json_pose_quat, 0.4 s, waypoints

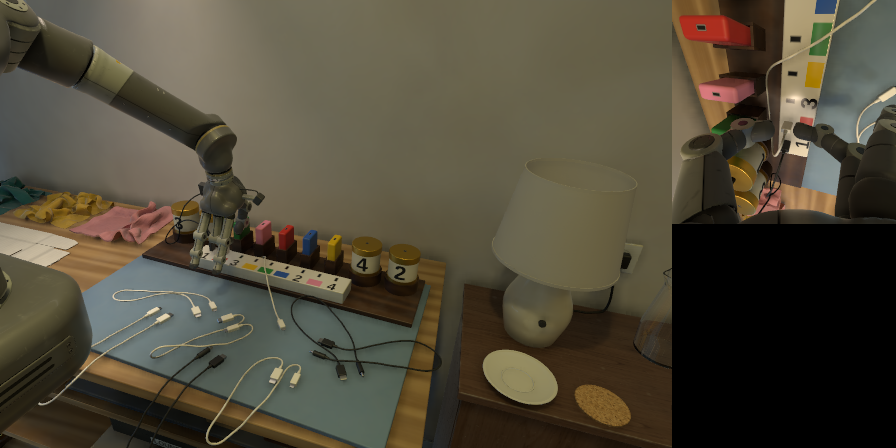R 714 133 114, 22 2 -98, -98 -1 -22, 22, tips 0 -24 158, 30 124 158, 0 22 160, -30 124 157. Base. Camera -70 -423 627, 84 30 -45, 35 -93 4
{"arm": {"position": [0.714, 0.133, 0.114], "rotation": [0.085, -0.708, 0.698, -0.069], "gripper": 0.022, "thumb": [0.000, -0.024, 0.158], "index": [0.030, 0.124, 0.158], "middle": [0.000, 0.022, 0.160], "ring": [-0.030, 0.124, 0.157]}, "base": [0.000, 0.000, 0.000]}

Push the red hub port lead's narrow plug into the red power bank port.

{"arm": {"position": [0.714, 0.132, 0.119], "rotation": [0.083, -0.708, 0.697, -0.070], "index": [0.030, 0.125, 0.157]}, "base": [0.000, 0.000, 0.001]}
